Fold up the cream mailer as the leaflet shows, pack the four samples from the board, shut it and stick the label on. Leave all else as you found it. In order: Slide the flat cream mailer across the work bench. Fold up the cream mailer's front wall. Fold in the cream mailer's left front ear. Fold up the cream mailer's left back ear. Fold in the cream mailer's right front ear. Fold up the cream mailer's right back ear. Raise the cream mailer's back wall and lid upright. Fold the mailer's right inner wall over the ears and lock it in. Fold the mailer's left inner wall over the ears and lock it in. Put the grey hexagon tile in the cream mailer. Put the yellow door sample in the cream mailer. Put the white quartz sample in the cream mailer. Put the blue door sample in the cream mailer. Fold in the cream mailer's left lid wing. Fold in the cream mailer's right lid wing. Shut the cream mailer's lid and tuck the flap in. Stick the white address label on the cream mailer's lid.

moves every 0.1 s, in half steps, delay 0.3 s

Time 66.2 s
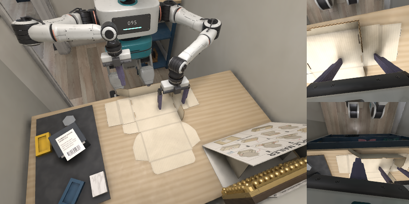C556 R475662386513597477598492520000e392596391 L540685369504599486596500529127e584612436

R487560480506500494500
R470520460511500490500
R473504445512500489500
R485502437514498490500
R500502436514498492500e480510509
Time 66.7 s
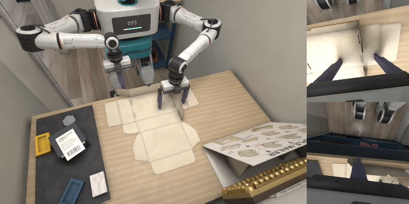C556 R472677389513597478595493529000e392602389 L540685369504599486596500529127e584612436

R513502442518498494500
R530500448518498494500
R543502454518498497500
R556502467519496500500
R564502481521496501500
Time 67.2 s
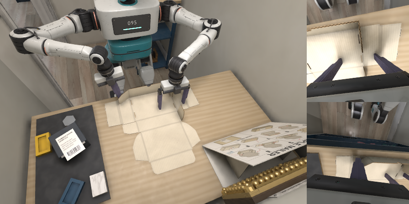C556 R471677374522597493594481529000e382608392 L540685369504599486596500529127e584613436

R561510493518496504500
R553516505516496508500
R549518519514496508500
R544518532513498510500
R531516533509498508500
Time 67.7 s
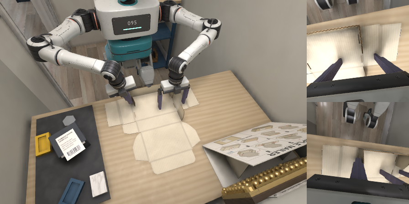C556 R486678369520597512593478529000e399610385 L540685369504599486596500529127e584613436

R519514531506498506500
R510512522502500504500
R505508515
R501504506502500501500
R501504498
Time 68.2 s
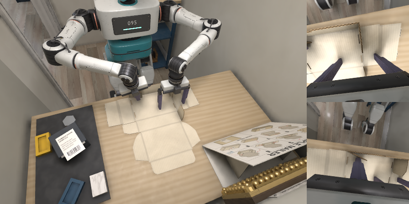C556 R494682377512597521594482529000e414612382 L540685369504599486596500529127e584613436

hold
hold
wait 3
R501506494
hold
R502504497
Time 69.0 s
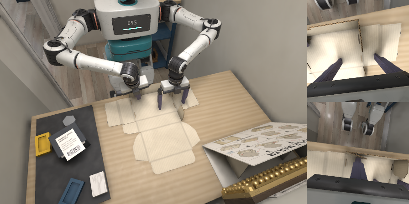C556 R495682379511597521594483529000e415612382 L540685369504599486596500529127e584613436

hold
hold
hold
R489468476495502497500e481478504 L502542501
R477434457487502494500e463458510 L502544501
R474428451482502498500e474454512 L502546501
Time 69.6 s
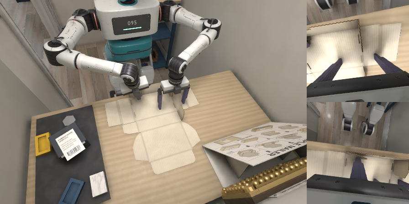C556 R495683378511597521594483529000e415612382 L540685369504599486596500529127e584613436

R473444448480500506500
R461478433484498511500
R448512421491496511500
R444528416494496510500
R447532415494494510500
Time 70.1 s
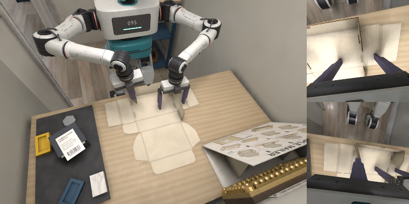C556 R488667367511599506594487531000e409603384 L540685369504599486596500529127e584613436

R461540415495494508500
R477550412497494505500
R487556412497494505500
R491554419497494505500
R500544451
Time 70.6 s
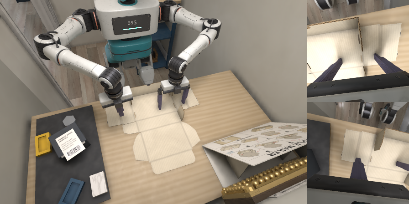C556 R474675345503600501593497535000e408607384 L540685369504599486596500529127e584613436

R507532481
R512518496
R514510500
R516506501
R516504501
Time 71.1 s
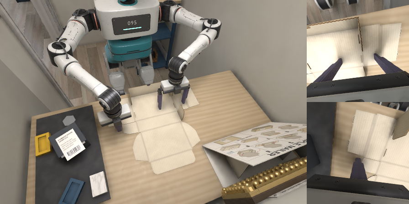C556 R473686332500600500592500539000e417614382 L540685369504599486596500529127e584613436

R513500501495500490500e477490500
R514496500488500481500
R513490501486504473500
R515490502488508467500
R517492503493508470500
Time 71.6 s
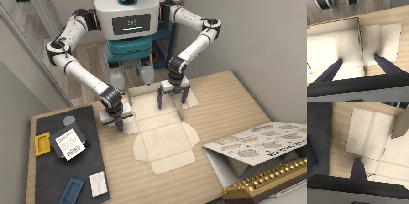C556 R474685332504600496592498538000e416613382 L540685369504599486596500529127e584613436

R517496503499506476500
R520498503501504479500
R520500503502504478500
R521498504506504471500
R525498506511504464500
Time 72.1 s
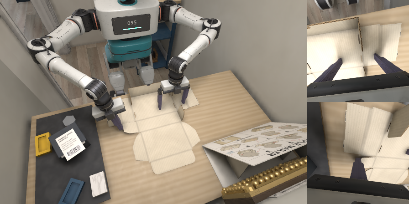C556 R475683332526595485592480532000e398614385 L540685369504599486596500529127e584613436

R528500508513502464500
R532502508513500464500
R537504509514498462500
R534506507514496466500
R524488503512498477500
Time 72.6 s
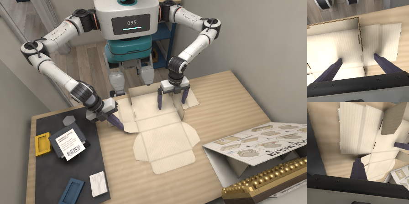C556 R477681333550586489585454525000e387620388 L540685369504599486596500529127e584613436

R532474506509498489500
R541470509503496507500
R549476512501494522500e558454475 Le499516497
R554490512499494532500
R554504512497496536500
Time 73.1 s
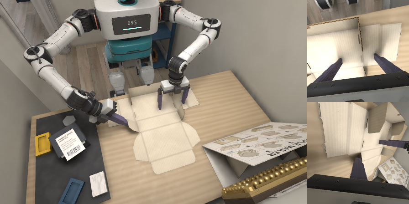C556 R486677336567574499572434522000e386627389 L540685369504599486596500529127e584613436

R547518511497498536500
R540528508497498536500
R530534505496498537500
R522536502497498536500
R514530500495498530500
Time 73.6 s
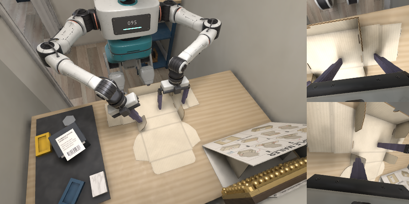C556 R500676340542591499588460527000e407615382 L540685369504599486596500529127e584613436

R508524498497500524500
R505520496497500520500
R502516497498500515500
hold
hold
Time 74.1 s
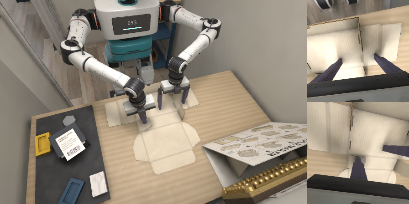C556 R504683342514599496595488529000e430612383 L540685369504599486596500529127e584613436

hold
R489478491503498495500
R480446487506498490500
R483432478507500497500
R490436470508500510535
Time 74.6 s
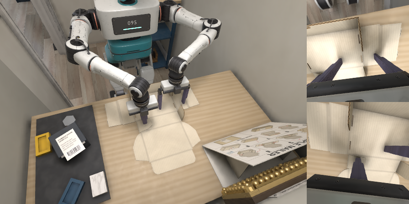C556 R504683342509599495595493529000e434611383 L540685369504599486596500529127e584613436

R485452467507498519500
R471468468506498520500
R476486478503500514500
R491498488
hold
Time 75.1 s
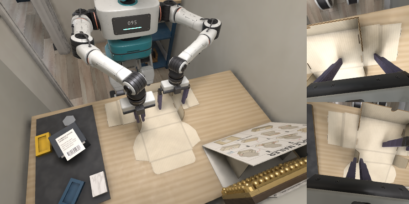C556 R498666335504600501595496530023e440606386 L540685369504599486596500529127e584613436

hold
hold
hold
hold
hold
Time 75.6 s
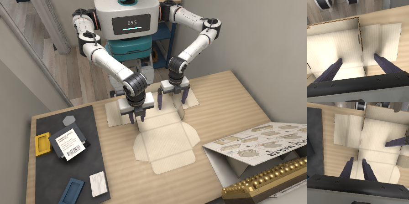C556 R495664334500600502596500530035e447606388 L540685369504599486596500529127e584613436

R503506495
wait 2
R500506496
hold
R501508494502500501496
R503528495
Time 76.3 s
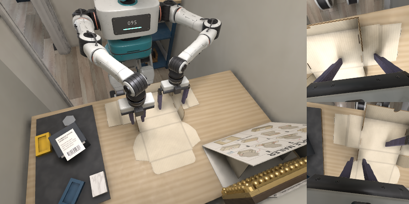C556 R496664334500600502596500530035e448606388 L540685369504599486596500529127e584613436

R504554498502500501496
R502550497
R503528495502500501496
R502512497
R502508497500500500496
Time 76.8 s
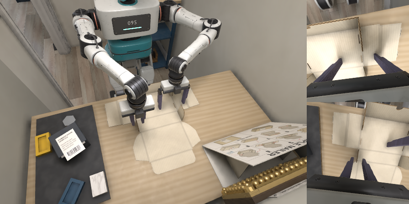C556 R496669334499600502596500530031e447609387 L540685369504599486596500529127e584613436

hold
R500504496501500498496
hold
R500504496502500501496
R503504495
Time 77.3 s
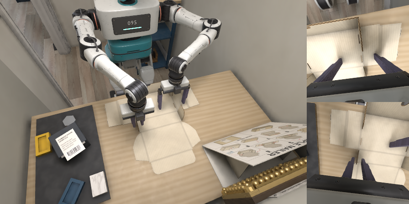C556 R496673334499600502596500529027e447611387 L540685369504599486596500529127e584613436

R503506495502500501496
hold
R502506497500500500496
hold
R500504496500500500497
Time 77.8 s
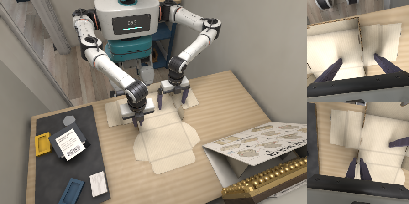C556 R496673333499600503596500529015e448611387 L540685369504599486596500529127e584613436

hold
R502504497502500501497
hold
hold
R499502502
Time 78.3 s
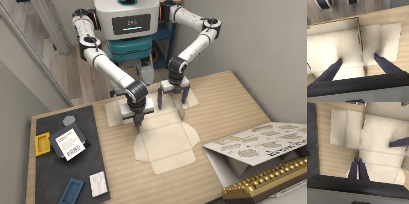C556 R496673333499600503596500529006e447611387 L540685369504599486596500529127e584613436

R497496512500500500500
R492492528498500499500
R487490544498500499505
R485494554498498499500e427470492
R485504559498496499505e431474497
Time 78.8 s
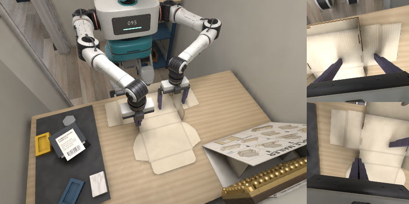C556 R496672334499600501596500529002e443609386 L540685369504599486596500529127e584612436

R485516561498496499500e436484500
R485530559497496498500
R486542553494496499500
R489552545494496499500
R492554535497498498500
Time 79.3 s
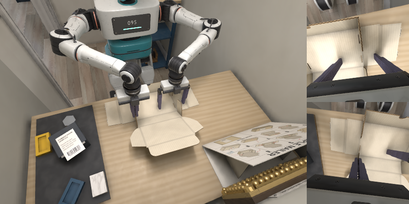C556 R492670345503599490596500528003e422601384 L540685369504599486596500528127e584612436

R496554526498498499500
R498552515500496500500
R499548509502496501500
R502540501
R504530498504498500500
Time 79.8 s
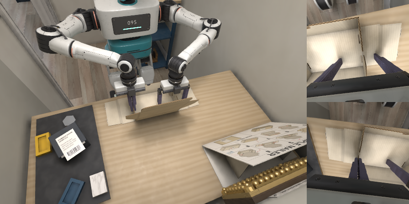C556 R489677356507597478596500528003e412600385 L540685369504599485596500528127e584613436

hold
hold
R504520493504498500490 L504510512489498495460
L506480520473500490460
R500516496502498501500 L509470524464500487460
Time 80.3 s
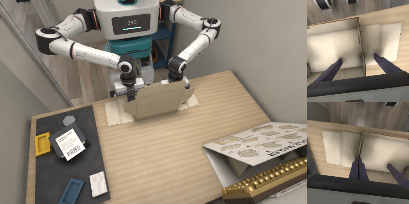C556 R488681358507597477596500528002e411602384 L540685369504599485596500528127e584613436

L508470521458500488500
L510482522460500489460
L509486520464500489460
L504492512478500493460
L501498503492500497460
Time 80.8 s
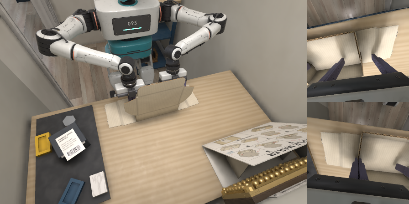C556 R489681357507597477595500530002e411602384 L542680374512591460596499528098e593609446

L501504498500500500460
L499504497502500501460
L500502500502500501460
L500502500500500500460
L501502498500500500460
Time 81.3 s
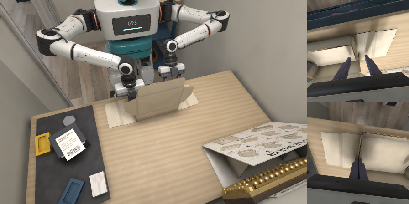C556 R489681357507597477595500530002e411602384 L543677377516582444596500528048e596609450

L500502500501500498473
hold
hold
L498502499
L499504497
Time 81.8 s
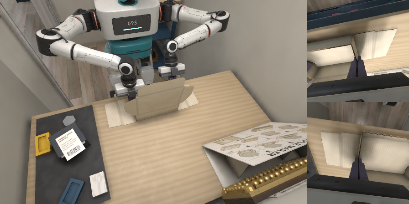C556 R489681357507597477596500530002e411602384 L543677377516582445596500528002e596609450

L500514493e502498501
L502526489
L503536488
R500512500504500500522 L506548487
R502512501 L506554490
R502512501 L504558493
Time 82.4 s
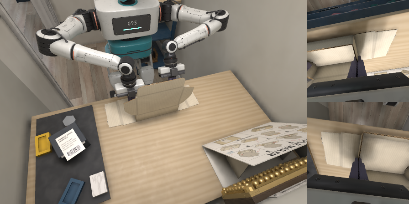C556 R489681357507597477596500529002e411602384 L543677376517582445596500529002e596608449

L503560495
R502498497 L504556498
R502456497505498503500 L503554499
R493418496508496505476e497460512
R465418492513496506500
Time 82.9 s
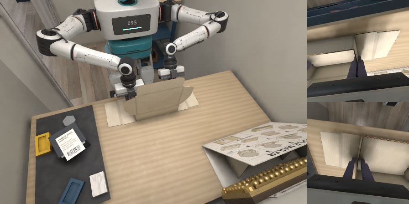C556 R489683357507597477596500529024e411603384 L543680374517580443596500529003e596610449

R431444485516494505500
R408482481517494506500
R399514480517494506500 L501546503506502501500
R404546480516494508500
R412566478515494507500e455532505
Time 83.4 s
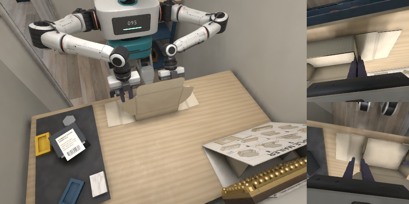C556 R480666356505599486594500533024e406597387 L543681374517580443596500529002e595611448

R418576480511496505500e451532510
R426572482
R455546489
R487516494499500502500
R502502497
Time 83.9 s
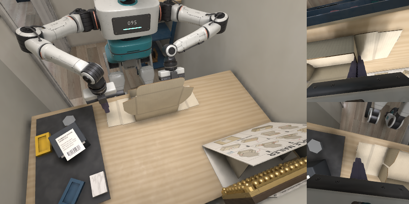C556 R455677352501600500593499538000e390605389 L543681373517580443596500528002e596611448

hold
hold
hold
R501500498
hold
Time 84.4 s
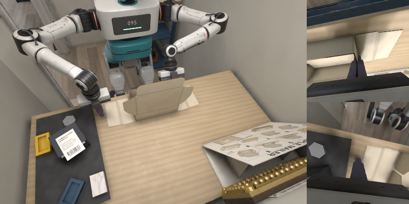C556 R449683351500600500592500538000e386607390 L543681373517580443596500528002e595611448

R501500498
L500538507
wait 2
R507516493
R511526490500498500500
R511520493
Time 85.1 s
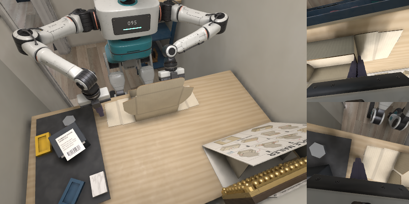C556 R449683351500600500593500538000e386607391 L543682373517580443596500528002e595611448

R513508499
R515504502
R517504503498500499500
R513498501491500492500
R512492500485500483500
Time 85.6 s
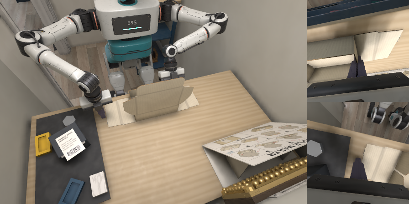C556 R450686350500600500592500539000e388608389 L543682373517580443596500528002e595611448

R513488501480504476500
R515488502480508471500
R518488504483510466500
R522488507487512464500
R524488508494510464500
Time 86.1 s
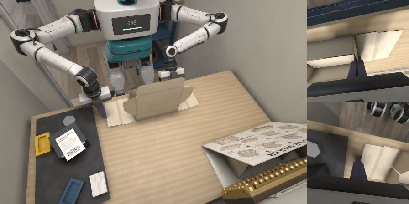C556 R452684350509599488593496537000e380609393 L544682373517581443596500528002e595611448

R524490508503508462500
R525494509508502460500
R529496511512498462500
R535496512513498464500
R539498513511498467500
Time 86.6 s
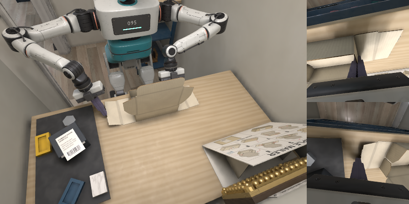C556 R454681351537590475592470527000e365615404 L544682373517581443596500529002e595611448

R532500508507500478500e498504503
R531500507505500489500
R543488510501500494500
R548478514500500496530
R544476513501498494500
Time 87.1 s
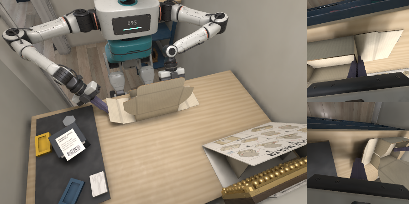C556 R461679353561577483578443524000e360619409 L544682373517581443596500529002e596611449

R539480513504498490540
R526490507504498490540
R510494504503498492540
R504498500500500496540
R503502499500500500525
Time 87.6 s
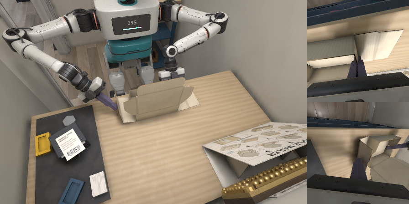C556 R469673356565574484576438522000e362618406 L544682373517581443596500529002e596611448

hold
hold
hold
hold
R534496510
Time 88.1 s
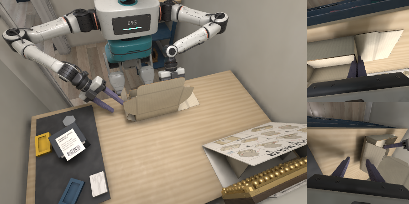C556 R470672356568572484573436522064e362618407 L544682373517581443596500529002e596611449

R566488520
R573494522e539482463
R564500519500498500495e539480468
R550502515
R542500512500500504493 L497532505
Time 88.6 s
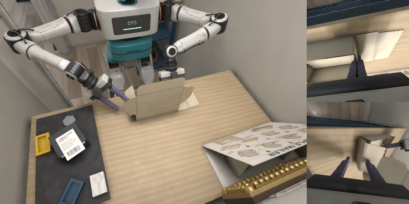C556 R479670359568572484573436522064e365617403 L544682373517581443596500529002e596611449

R536502511 L499518502503500502500
R529504506499500506500 L501504498502500501500
R518508504495498516496 L502500497500500500500
R511508502493498526493
R506510501491500530500
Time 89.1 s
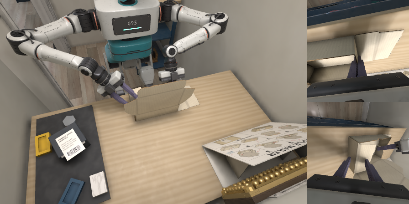C556 R490670362566573484575438522057e374613397 L544682373517580443596500529002e596611448

R504508500491500530495
R502510501491500530500
R502512501491500530495
R501514503490498531500
R499518506490498534490e573464489
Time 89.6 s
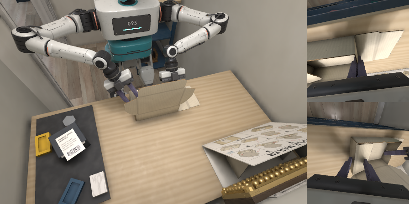C556 R492671362546586478588460526046e386605391 L545682373517580443596500529002e596611449

R495530508490500534490
R496540514492500532494
R493544515496500521500
R494542513500498507500
R496528507502498501500
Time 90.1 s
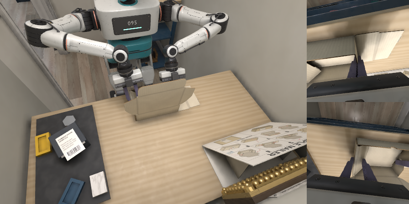C556 R490674363516593468596493528030e404595388 L545682373517580443596500529002e596611449

hold
hold
hold
R500500500500500500500 L500500500500500500500
hold
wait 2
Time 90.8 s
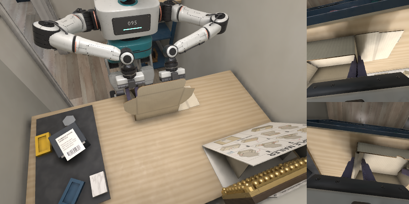C556 R489680365510594466596500529028e411595387 L544682373517580443596500528002e596611449

hold
R499502502 L498498499
R500504504502500501500 L497498501500498500500
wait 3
R495504504501500498490
R490506505501502498490
R488506504502502501490
